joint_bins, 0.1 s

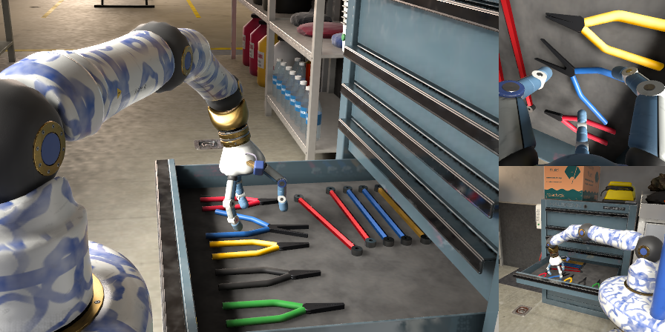R joints 1 82 2 37 -19 61 -90, 710 -69 42, 4 -26 -96, -15 95 -26, 100, tips 0 -58 147, 50 29 147, -50 29 147. Torso joints 277. Camera -369 -342 574, 90 24 -36, 27 -96 2

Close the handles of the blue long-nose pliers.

127 128 127 128 127 128 129 197 128 128 128 128 128 128 128 128 128 128
